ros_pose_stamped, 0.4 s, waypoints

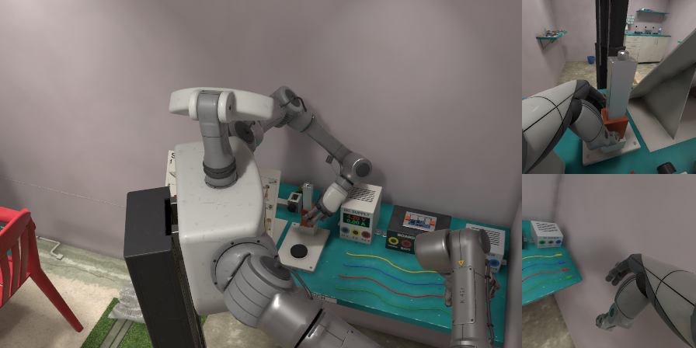R 584 -121 309, 0 0 -100, 100 0 0, 69, tips 12 8 134, 26 94 136, 7 94 135, -11 44 71. L 339 456 100, -53 28 -80, 47 88 -1, 32, tips 14 -23 134, 27 -70 136, 7 -72 135, -11 -46 60. Base. Camera 47 -861 1362, 8 78 -62, 99 -16 -7
right_pose: {position: {x: 0.5844, y: -0.1206, z: 0.3091}, orientation: {x: 0.706, y: 0.709, z: 0.001, w: 0.002}}
right_gripper: {position: 0.0693}
right_thumb: {thumb_x: 0.0117, thumb_y: 0.0083, thumb_z: 0.1339}
right_index: {index_x: 0.0257, index_y: 0.0936, index_z: 0.1355}
right_middle: {middle_x: 0.0067, middle_y: 0.0940, middle_z: 0.1355}
right_ring: {ring_x: -0.0110, ring_y: 0.0436, ring_z: 0.0713}
left_pose: {position: {x: 0.3387, y: 0.4564, z: 0.0995}, orientation: {x: -0.233, y: -0.920, z: -0.074, w: 0.307}}
left_gripper: {position: 0.0316}
left_thumb: {thumb_x: 0.0140, thumb_y: -0.0231, thumb_z: 0.1343}
left_index: {index_x: 0.0274, index_y: -0.0703, index_z: 0.1364}
left_middle: {middle_x: 0.0072, middle_y: -0.0716, middle_z: 0.1353}
left_ring: {ring_x: -0.0107, ring_y: -0.0462, ring_z: 0.0600}
base: {forward: 0.0000, left: 0.0000, turn_left: 0.000}

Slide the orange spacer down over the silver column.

right_pose: {position: {x: 0.5842, y: -0.1206, z: 0.3091}, orientation: {x: 0.704, y: 0.710, z: 0.002, w: -0.001}}
right_thumb: {thumb_x: 0.0115, thumb_y: 0.0086, thumb_z: 0.1339}
right_index: {index_x: 0.0257, index_y: 0.0935, index_z: 0.1356}
right_middle: {middle_x: 0.0067, middle_y: 0.0948, middle_z: 0.1354}
right_ring: {ring_x: -0.0110, ring_y: 0.0436, ring_z: 0.0714}
left_pose: {position: {x: 0.3394, y: 0.4567, z: 0.1192}, orientation: {x: -0.233, y: -0.921, z: -0.075, w: 0.304}}
left_gripper: {position: 0.0473}
left_thumb: {thumb_x: 0.0130, thumb_y: -0.0156, thumb_z: 0.1333}
left_index: {index_x: 0.0265, index_y: -0.0822, index_z: 0.1354}
left_middle: {middle_x: 0.0072, middle_y: -0.0814, middle_z: 0.1353}
left_ring: {ring_x: -0.0107, ring_y: -0.0442, ring_z: 0.0660}
base: {forward: 0.0001, left: 0.0000, turn_left: 0.000}
